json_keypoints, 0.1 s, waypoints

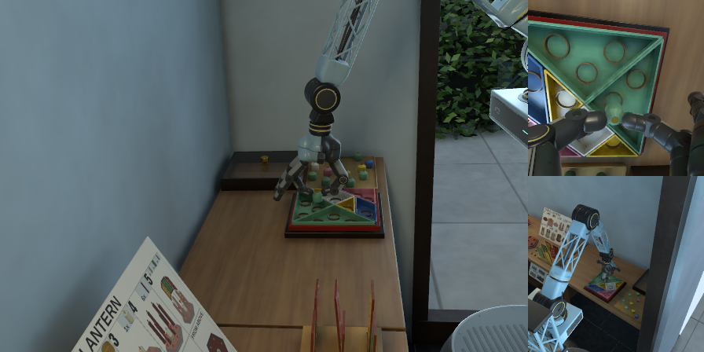R 667 -7 873, 8 -1 -100, 99 -9 8, 18, tips 0 -24 158, 30 106 171, 0 18 161, -30 106 171. Base. Camera 762 1537 1551, 3 -93 -37, -100 0 -6
{"arm": {"points": [657.2, -5.7, 992.7, 648.4, -5.2, 871.5, 686.3, -8.7, 874.8], "thumb": [0.0, -23.7, 157.9], "index": [30.3, 105.8, 171.0], "middle": [0.0, 17.8, 160.5], "ring": [-30.3, 105.9, 170.8]}, "base": [0.0, 0.0, 0.000]}

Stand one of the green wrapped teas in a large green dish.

{"arm": {"points": [656.9, -4.8, 988.0, 655.0, -4.5, 867.4, 678.5, -6.9, 869.4], "thumb": [0.0, -20.9, 156.8], "index": [30.3, 105.7, 171.1], "middle": [0.0, 13.0, 158.1], "ring": [-30.3, 105.8, 170.9]}, "base": [0.1, 0.0, 0.000]}
